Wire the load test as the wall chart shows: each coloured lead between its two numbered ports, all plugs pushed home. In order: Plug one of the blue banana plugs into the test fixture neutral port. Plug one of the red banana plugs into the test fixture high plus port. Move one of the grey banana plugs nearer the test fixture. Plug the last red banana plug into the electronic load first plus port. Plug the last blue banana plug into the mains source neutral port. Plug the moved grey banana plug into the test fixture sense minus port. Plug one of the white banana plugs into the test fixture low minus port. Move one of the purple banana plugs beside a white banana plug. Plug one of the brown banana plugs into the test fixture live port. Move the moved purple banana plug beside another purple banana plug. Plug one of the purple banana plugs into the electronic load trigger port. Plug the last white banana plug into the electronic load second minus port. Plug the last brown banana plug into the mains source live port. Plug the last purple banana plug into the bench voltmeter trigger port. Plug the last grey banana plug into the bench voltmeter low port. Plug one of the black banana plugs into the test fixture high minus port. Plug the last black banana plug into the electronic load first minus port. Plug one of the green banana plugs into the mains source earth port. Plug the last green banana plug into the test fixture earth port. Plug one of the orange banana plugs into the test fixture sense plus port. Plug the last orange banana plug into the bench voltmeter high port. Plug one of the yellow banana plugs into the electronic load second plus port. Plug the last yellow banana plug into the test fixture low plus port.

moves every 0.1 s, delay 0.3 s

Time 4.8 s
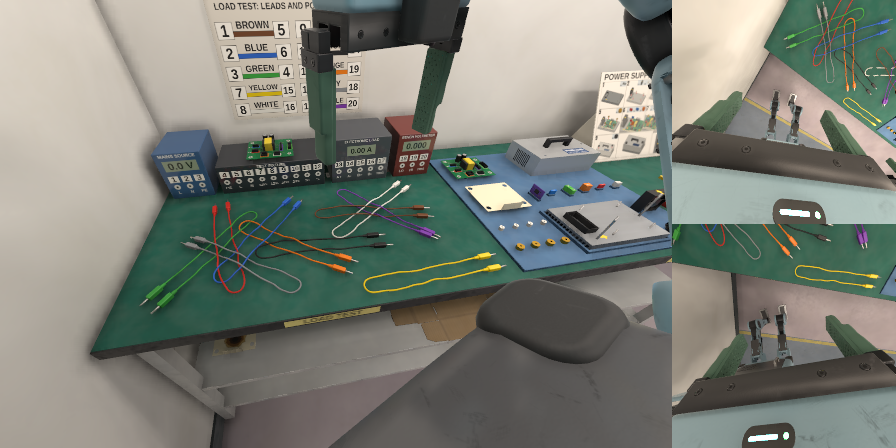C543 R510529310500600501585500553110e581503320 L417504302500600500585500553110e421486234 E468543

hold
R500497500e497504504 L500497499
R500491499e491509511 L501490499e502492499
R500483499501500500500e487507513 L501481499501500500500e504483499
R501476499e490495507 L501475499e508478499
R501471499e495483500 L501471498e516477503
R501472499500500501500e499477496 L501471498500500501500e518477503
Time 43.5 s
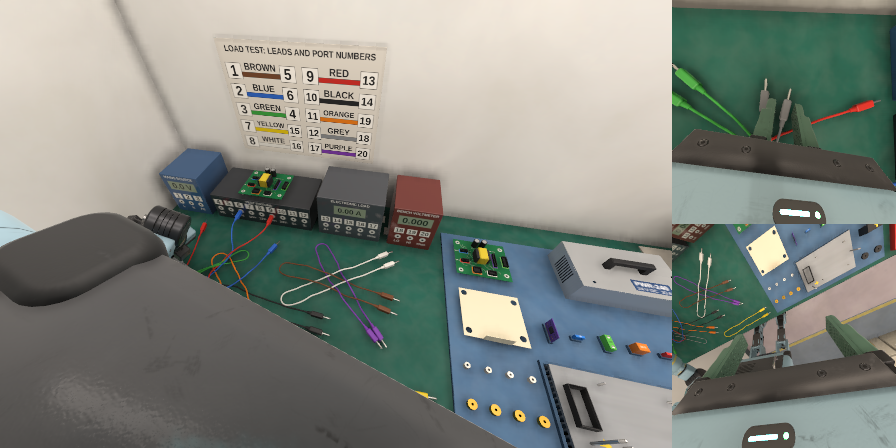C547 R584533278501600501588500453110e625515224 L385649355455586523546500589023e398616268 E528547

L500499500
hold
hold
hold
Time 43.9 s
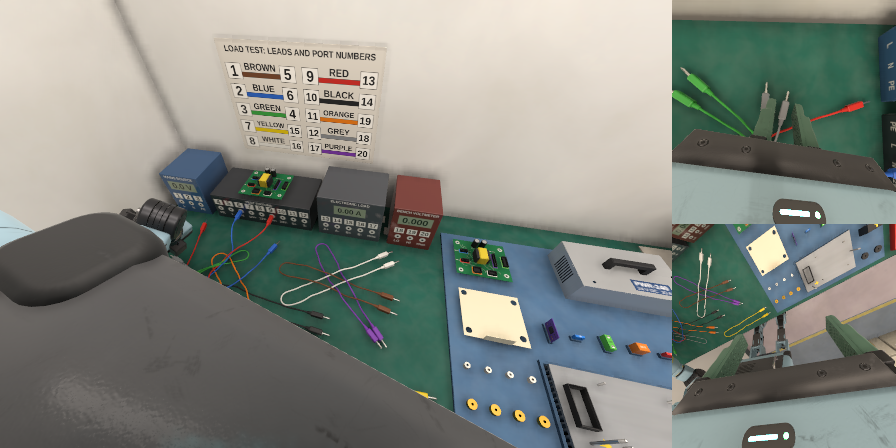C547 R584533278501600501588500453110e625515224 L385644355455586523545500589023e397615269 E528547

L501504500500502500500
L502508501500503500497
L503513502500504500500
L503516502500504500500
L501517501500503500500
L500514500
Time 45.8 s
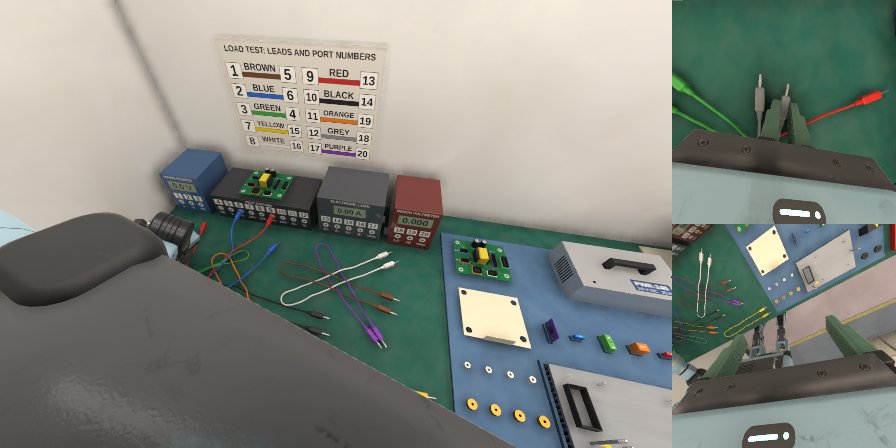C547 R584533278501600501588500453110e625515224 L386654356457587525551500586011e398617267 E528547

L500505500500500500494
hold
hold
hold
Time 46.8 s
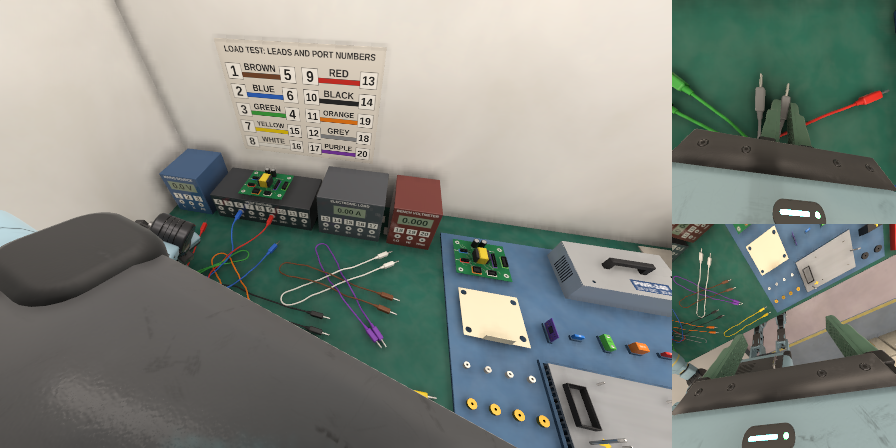C547 R584533278501600501588500453110e625515224 L386654356456586526551500586011e398617267 E528547

L524477500500524500500
L532492500500528500500
L537500500499530500500
L538500500500531500500
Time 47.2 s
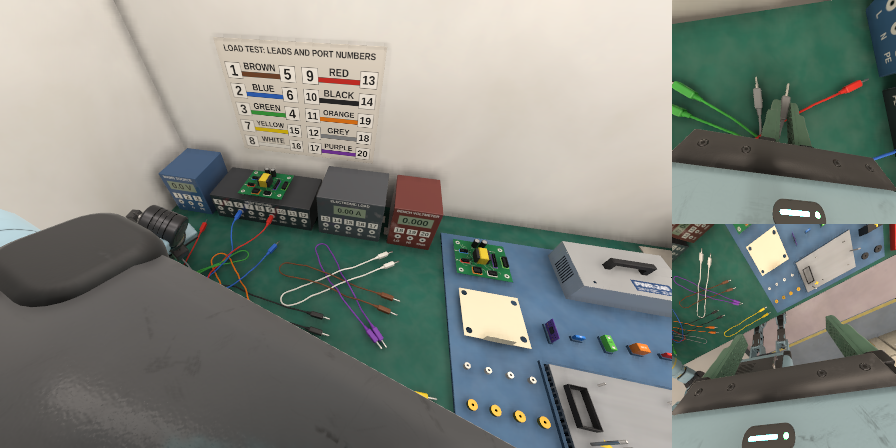C547 R584533278501600501588500453110e625515224 L389645356461587532563500577011e393614265 E528547

L538500499500530500500
L537500497500530500500
L537500497499530500500
L538500497499530500500e485485505
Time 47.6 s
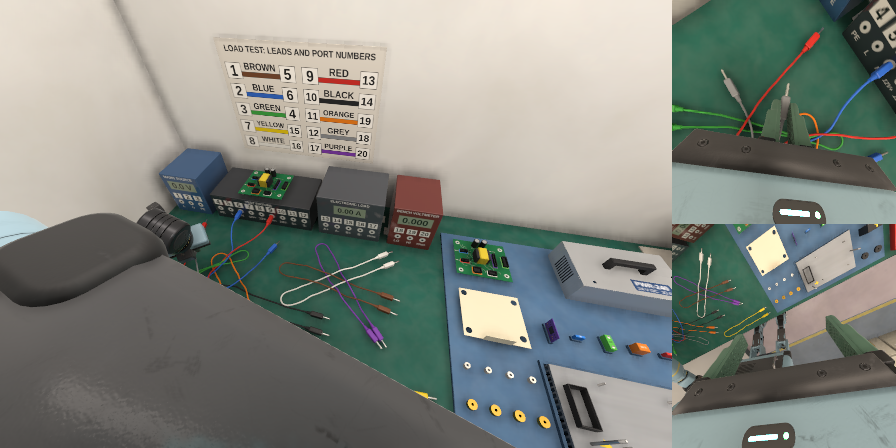C547 R584533278501600501588500453110e625515224 L404642356478586545590500543011e389611261 E528547

L538500497500530500500
L537500497500530499500
L535502496499529499500
L531506496499526500500
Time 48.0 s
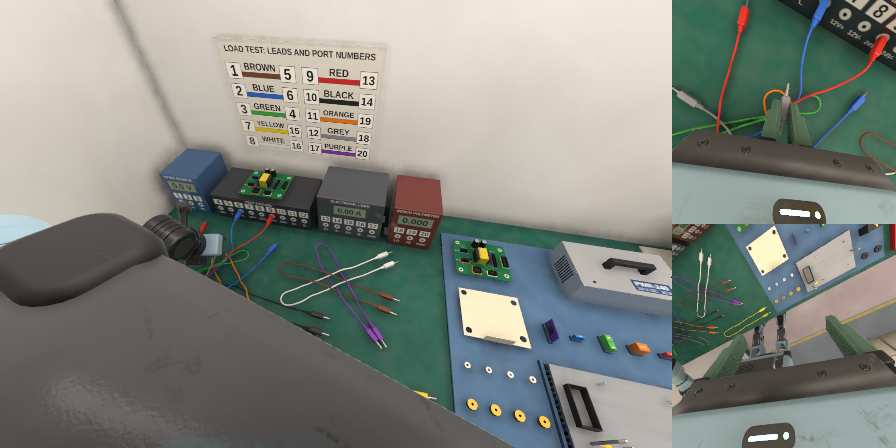C547 R584533278501600501588500453110e625515224 L420642355499587550600501500011e383606261 E528547

L520517497500520500500
L510526499500513500500
L503527500500508500500
L501521500500504500500
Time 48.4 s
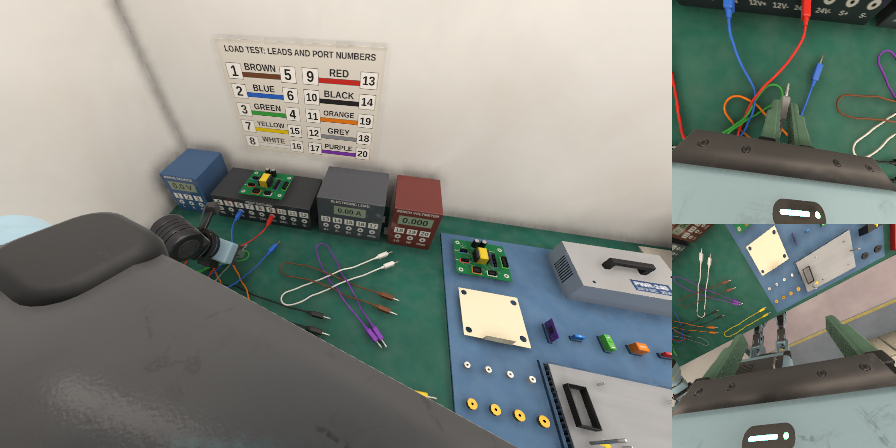C547 R584533279501600501588500453110e625515224 L435643354520587546591500459011e379600267 E528547

L500511499
hold
L500503500500500500500
hold
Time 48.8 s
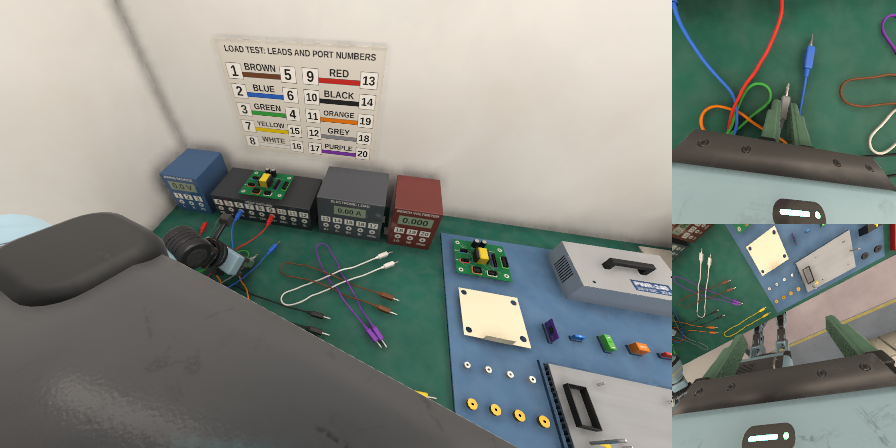C547 R584533279501600501588500453110e625515224 L438654353526587542585500447011e379601267 E528547

L500503500499500500500
hold
hold
L500495500500500500510
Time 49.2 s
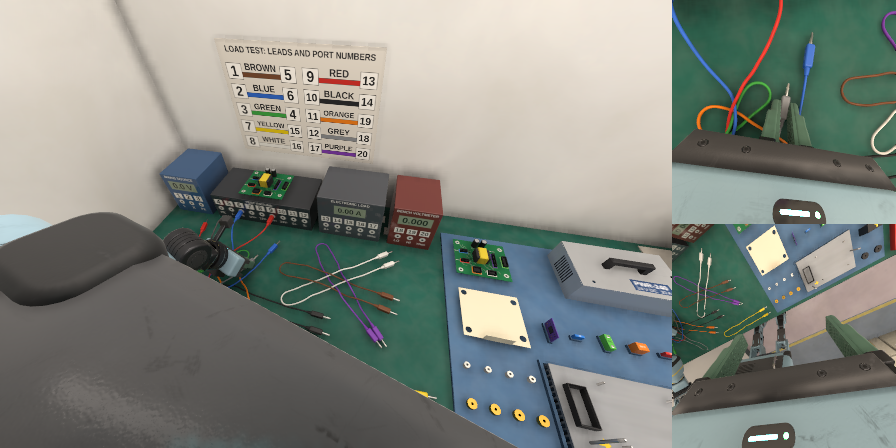C547 R584533279501600501588500453110e625515224 L438654353527586543584500446011e379601267 E528547

L498487501499499500500
L488477510500495500500
L476474519500491500500
L463482529500486500500
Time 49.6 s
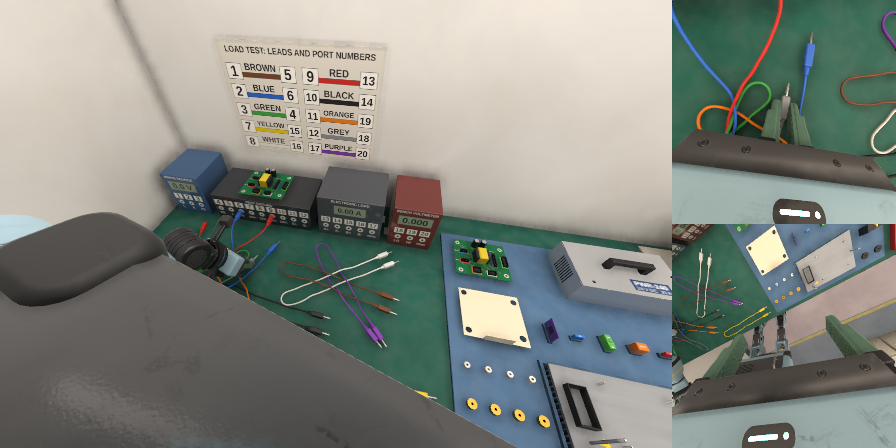C547 R584533279501600501588500453110e625515224 L438653353527586542584500446016e379600267 E528547

L452491537500482500500
L447496540500480500500
L446497540500479501503
L447497539500480501500
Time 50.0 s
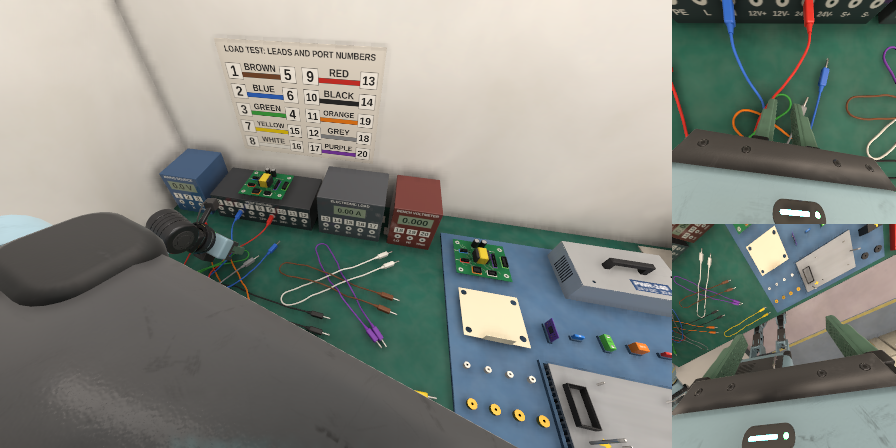C547 R584533279501600501588500453110e625515224 L428644361522586545590500457021e376597270 E528547

L451496536500481500500
L461497528501485500500
L473498520501490501500
L486501512500495501500
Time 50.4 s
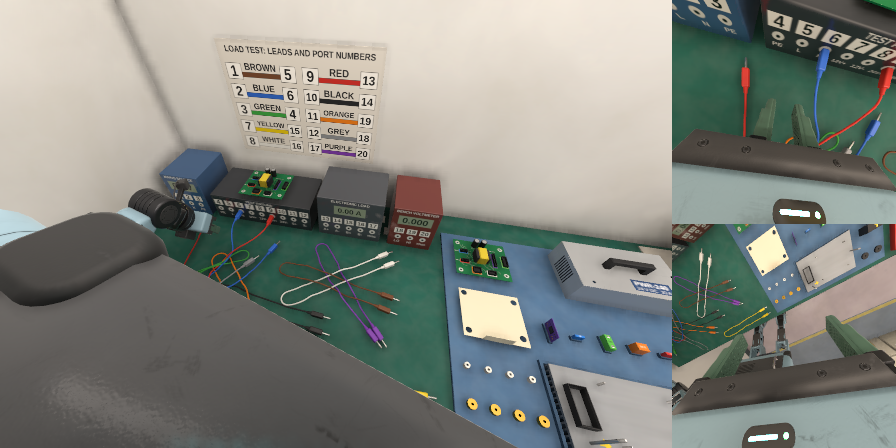C547 R584533279501600501588500453110e625515224 L406643378507587549599500485024e378596278 E528547

L496503507
hold
hold
hold
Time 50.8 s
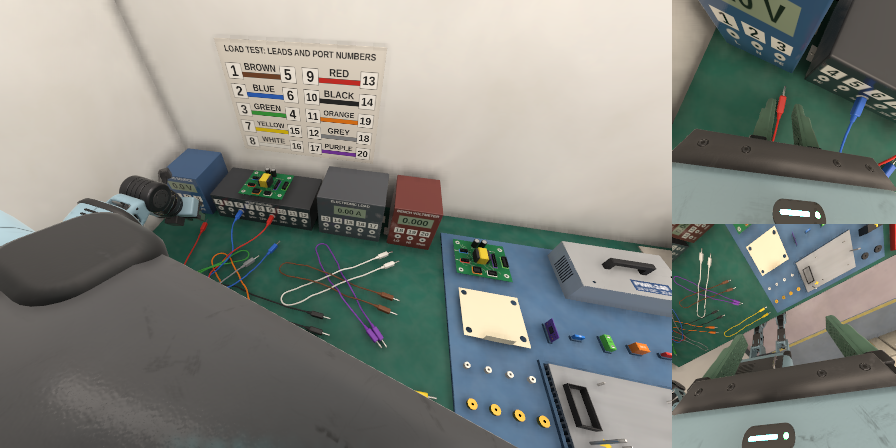C547 R584533279501600501588500453110e625515224 L394643387500587550600500501024e380594284 E528547

hold
hold
L500504500500501500500
L500510500500502500500
L500516500500502500500
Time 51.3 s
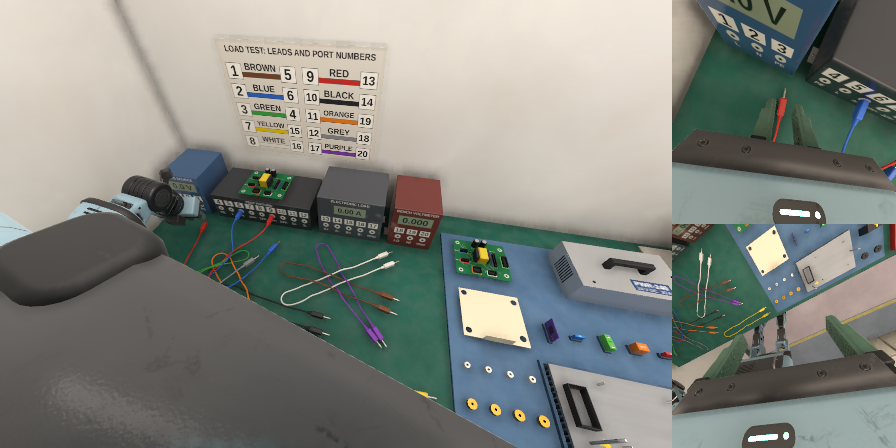C547 R584533279501600501588500453110e625515224 L394643387499587550600500501024e380595285 E528547

L501520500501503500500
L500520500
L500516500
L500510501
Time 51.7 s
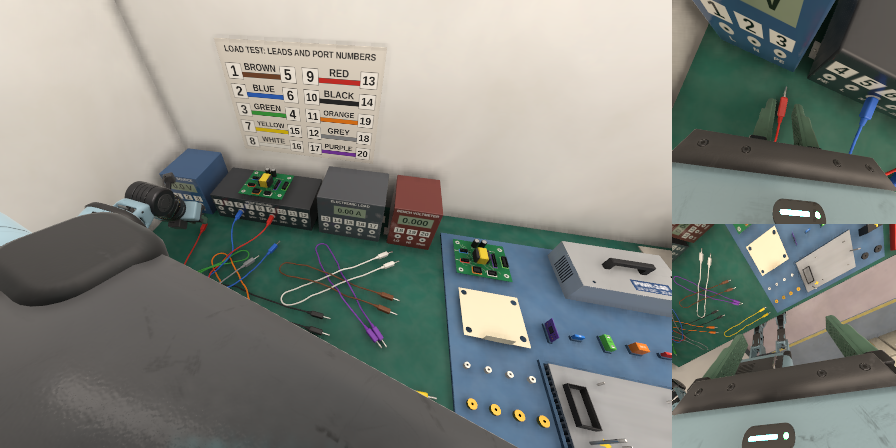C547 R584533279501600501588500453110e625515224 L394648387501587550600500499024e381596284 E528547

L500506500
hold
hold
L500501500499500500476
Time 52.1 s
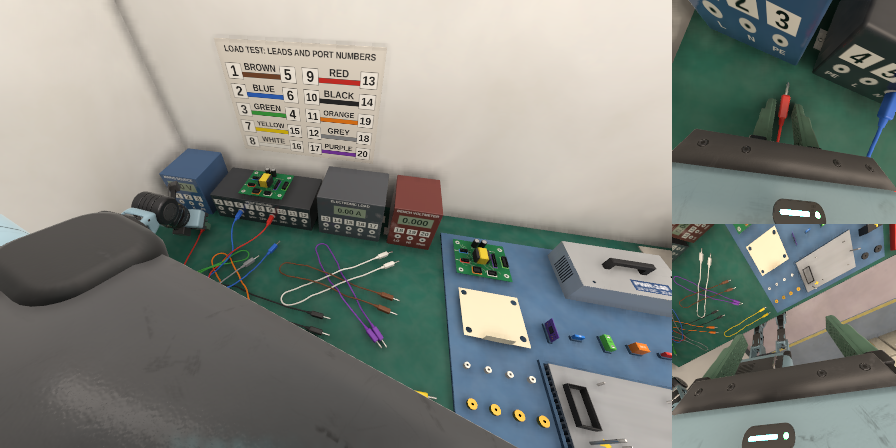C547 R584533279501600501588500453110e625515224 L394654388501586550600500497024e383598284 E528547

hold
hold
hold
hold
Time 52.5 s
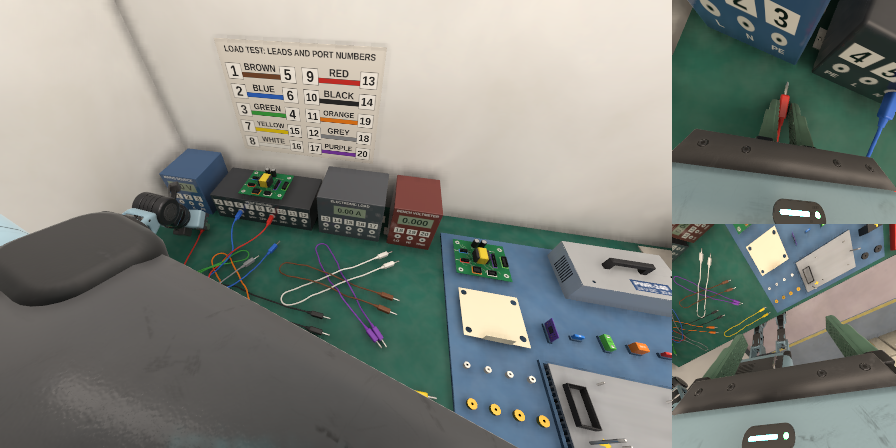C547 R584533279501600501588500453110e625515224 L394654388501587550600500497011e383598284 E528547

hold
hold
L500493500
L501484499
L508471497
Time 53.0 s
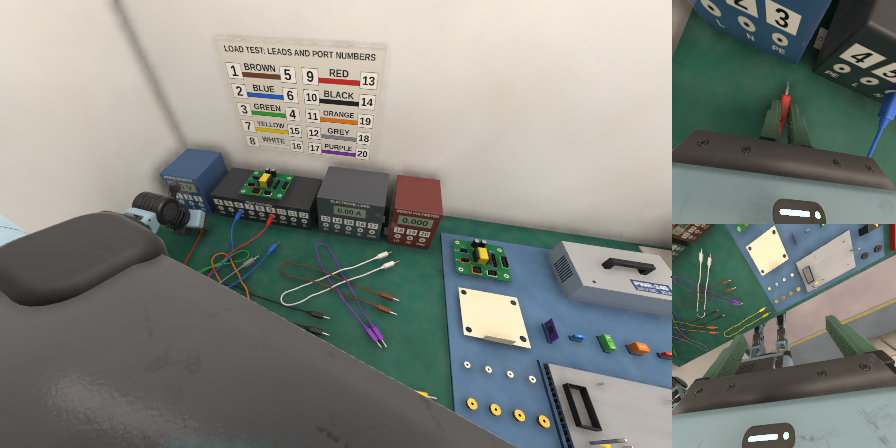C547 R584533279501600501588500453110e625515224 L394654388501587550600500497011e383598284 E528547

L519464493501502500500
L536472486500503500500
L551486480500503499500
L558494478500503499500
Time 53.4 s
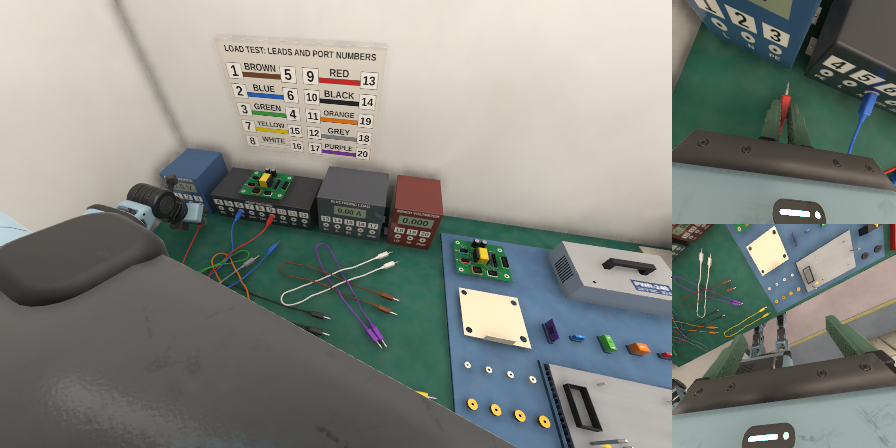C547 R584533278501600501588500453110e625515224 L396646386501586550600500497011e381596284 E528547

L559495478500503500500
L559495480500503500500
L560497483500503500500
L561499486500504499500
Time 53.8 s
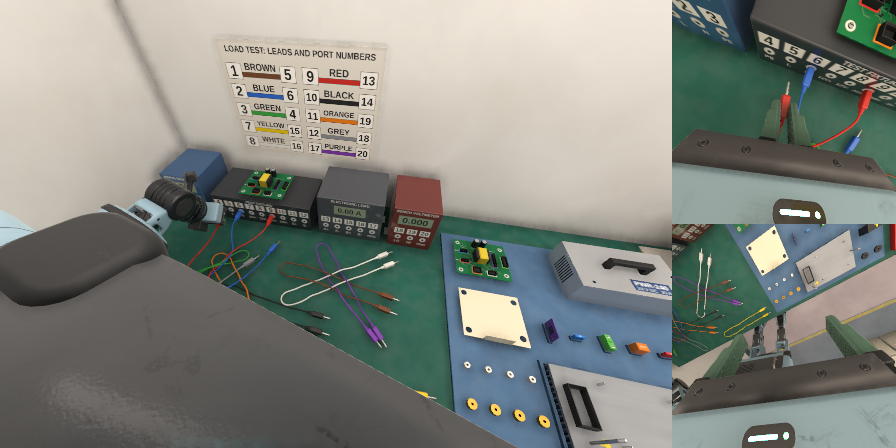C547 R584533279501600501588500453110e625515224 L417639378504586551600500493011e381598282 E528547

L561499489500504499500
L561500492500503500500
L562502494500503500500
L562502495501504499500
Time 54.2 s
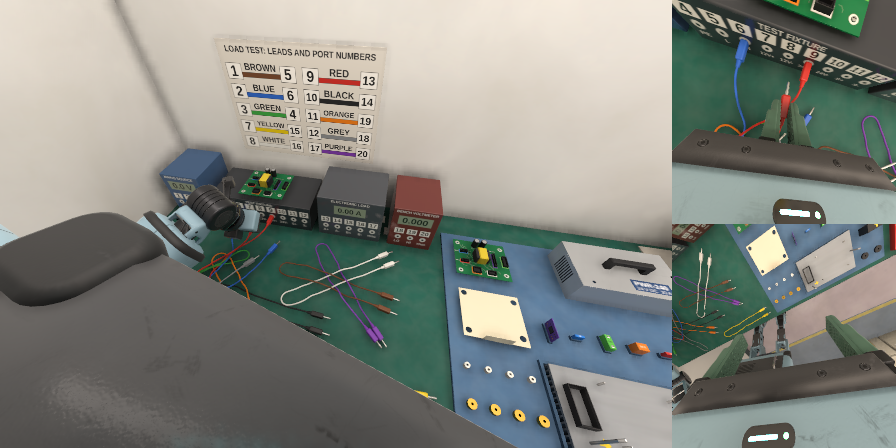C547 R584533279501600501588500453110e625515224 L447638371507586550599500487011e393606287 E528547

L562503496501504499500
L559506497500503500500
L552510499500503500500
L534515503
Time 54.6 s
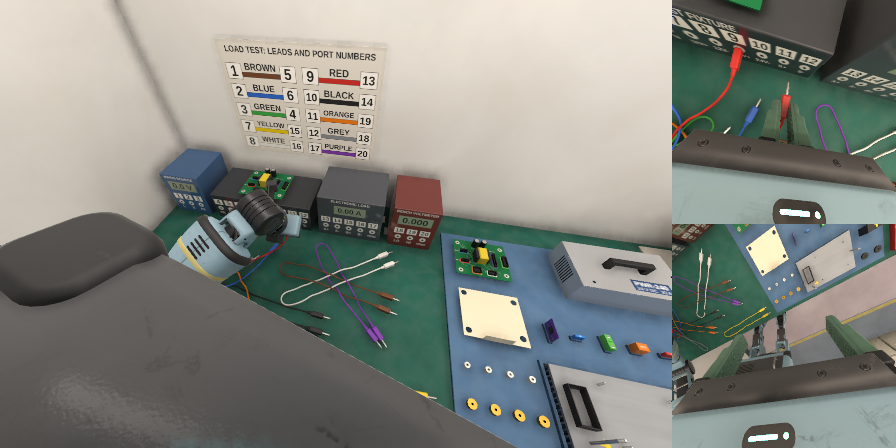C547 R584533279501600501588500453110e625515224 L470638369509586551598500482011e406611292 E528547

L515518506
L504513506
L501505505
hold
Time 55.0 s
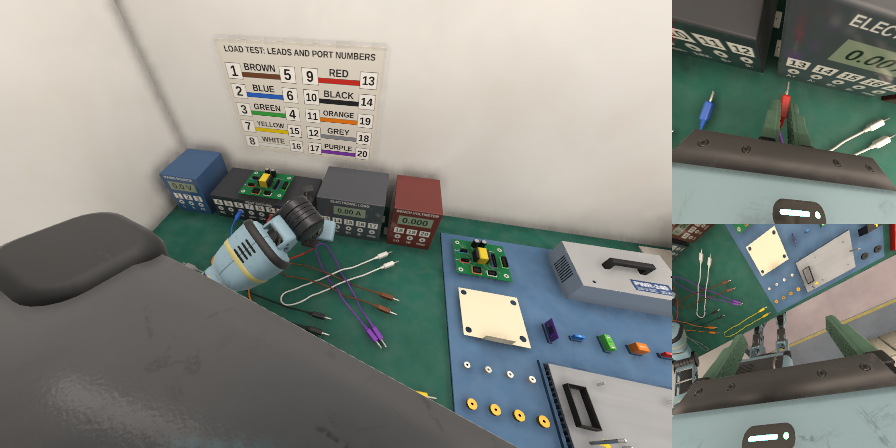C547 R584533279501600501588500453110e624515224 L488643369510586550598500479011e422616296 E528547

hold
hold
hold
hold
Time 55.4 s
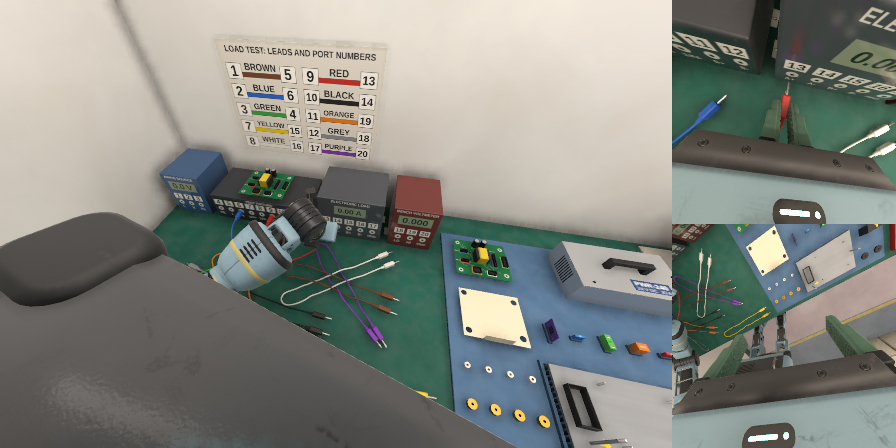C547 R584533279501600501588500453110e625515224 L489646371511586551598500479011e424616297 E528547

L501499503
L503498506
L503499507
L502500508
L502500510
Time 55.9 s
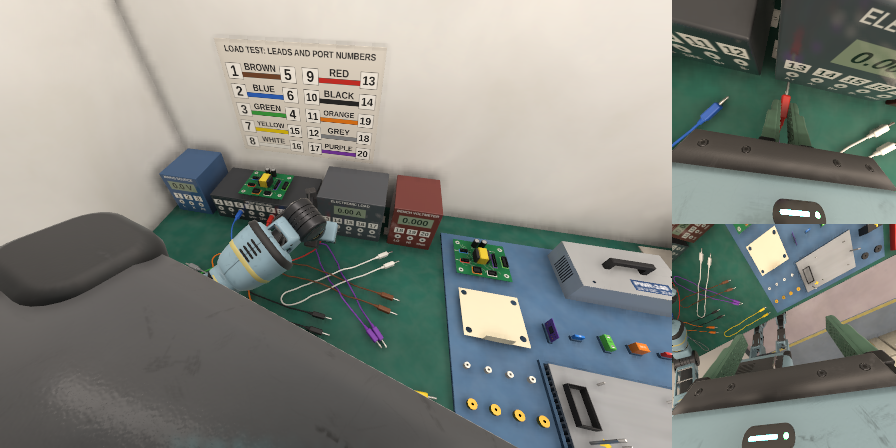C547 R584533279501600501588500453110e625515224 L489645371511586551598500479011e424616297 E528547

L502499510
L500500508
L500500505501499500500
hold
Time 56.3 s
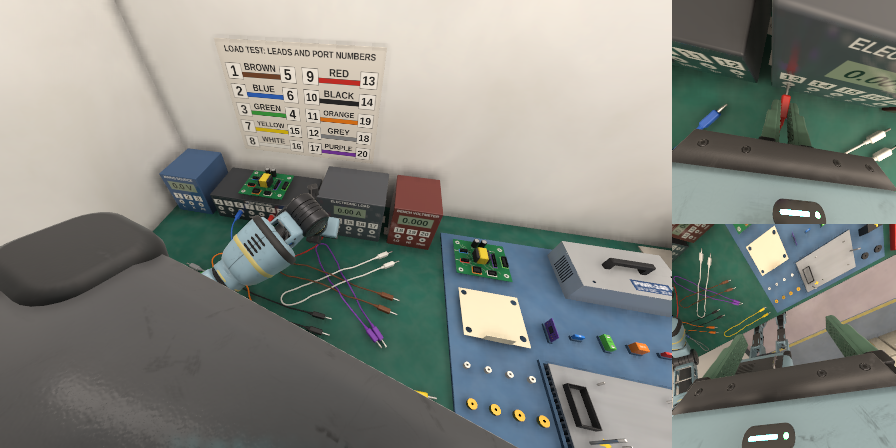C547 R584533279501600501588500453110e625515224 L491645374511586550598500479011e426615299 E528547

hold
L500500505
L500500508
L501500511
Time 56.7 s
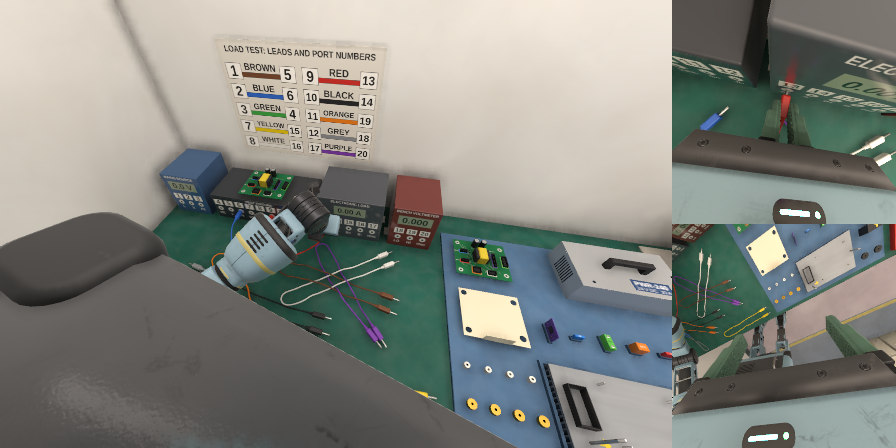C547 R584533279501600501588500453110e625515224 L491645376511586550598500479011e427615300 E528547

L501500513
L501500513
L500500509
L499500506
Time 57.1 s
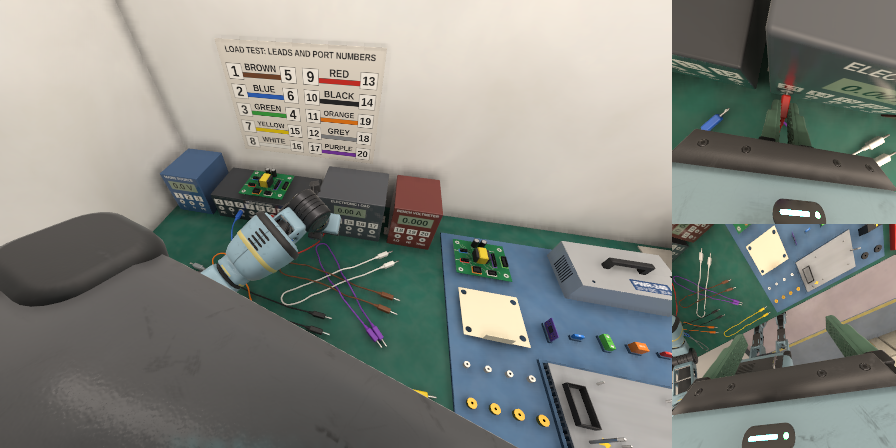C547 R584533279501600501588500453110e625515225 L491645377511586550598500479011e428614301 E528547

L499500502
hold
L499500502
hold
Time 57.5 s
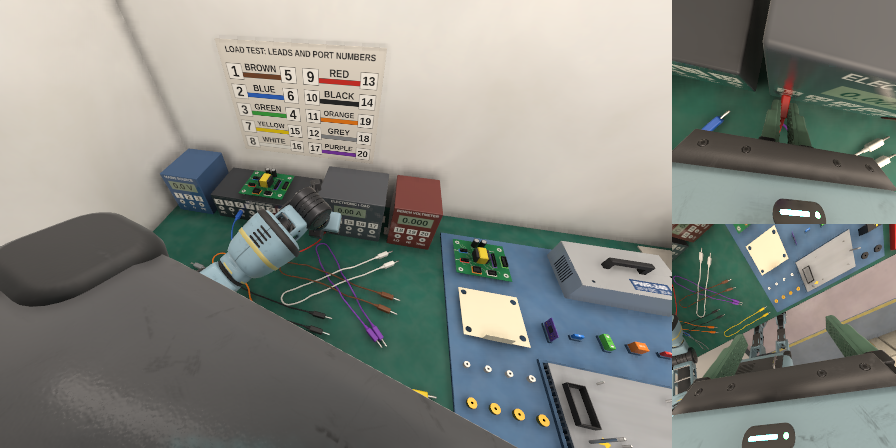C547 R584533279501600501588500453110e625515224 L492645378511586549598500479011e429614302 E528547

hold
L499500502501499500513
hold
hold
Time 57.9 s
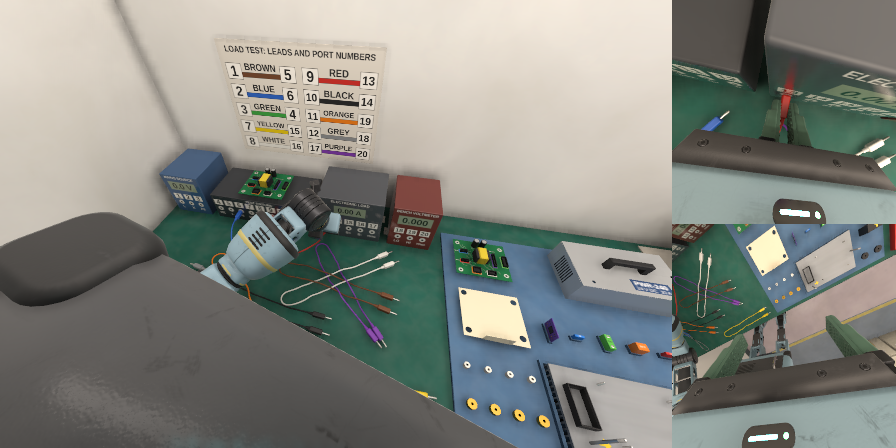C547 R584533279501600501588500453110e625515224 L491645378511586550598500479011e428614301 E528547

hold
L500499499
L500494496500501500500
L497488493500502500500
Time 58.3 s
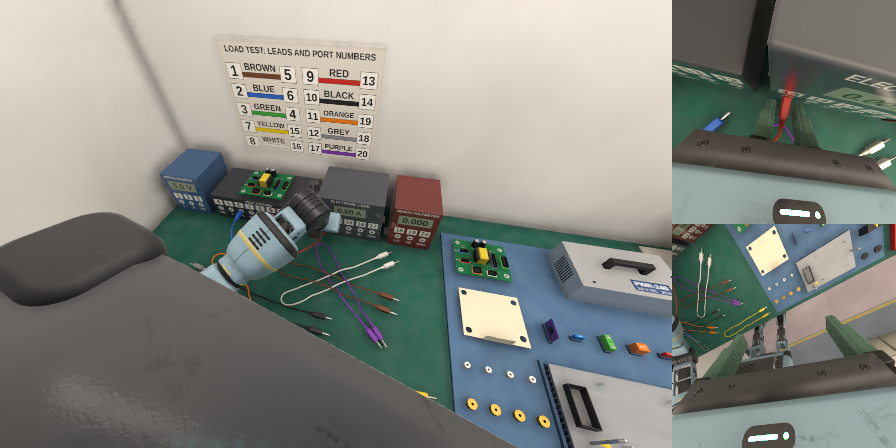C547 R584533279501600501588500453110e625515224 L491645378511586551598500480024e428614301 E528547

L488482488500507500500
L478481484499513501500
L466492487499520501500
L458504492499525501500
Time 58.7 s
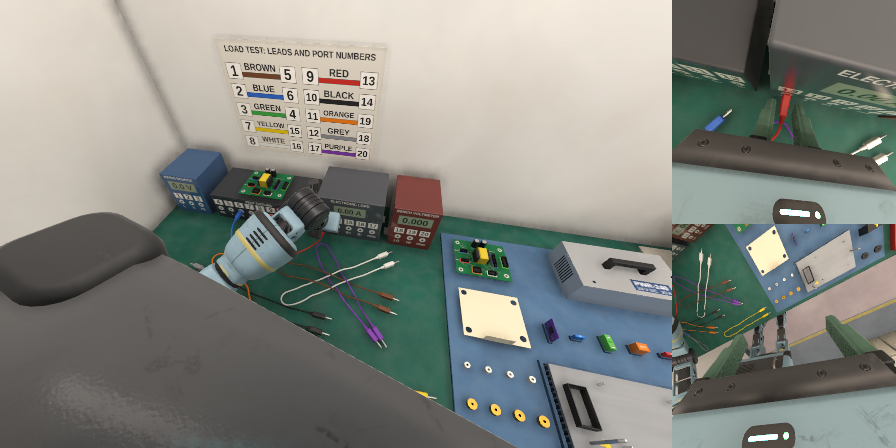C547 R584533279501600501588500453110e625515224 L491642376511585551598500478024e427614300 E528547

L456510495499527500500
L460509496499526500500
L468507496499520501500
L479505498499513500500
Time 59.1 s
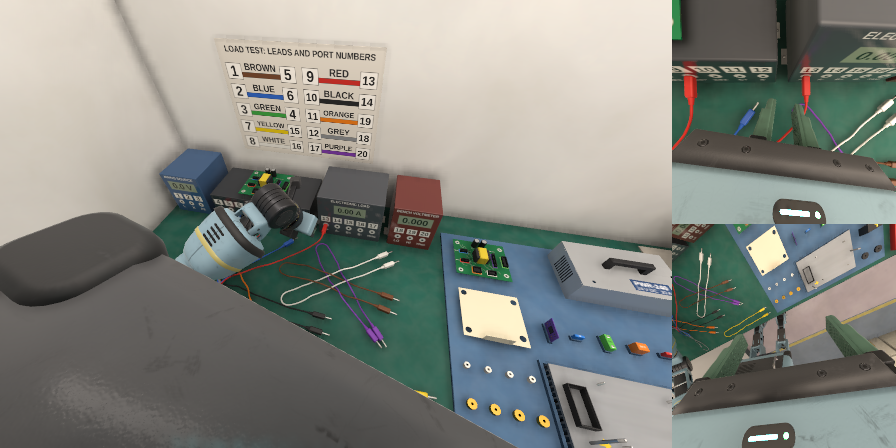C547 R584533279501600501588500453110e625515224 L477639371523586545588501453024e408609297 E528547

L490505500499506500500
L499504502500502500500
hold
L501501501
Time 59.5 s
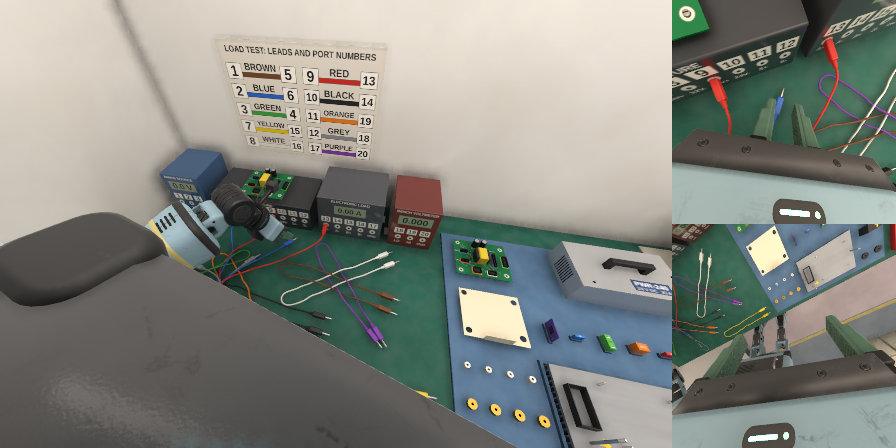C547 R584533279501600501588500453110e625515224 L464642370536586535571500429024e392600294 E528547

hold
hold
L501505501500502500500
L502510503500504500500
L502516504500505500500
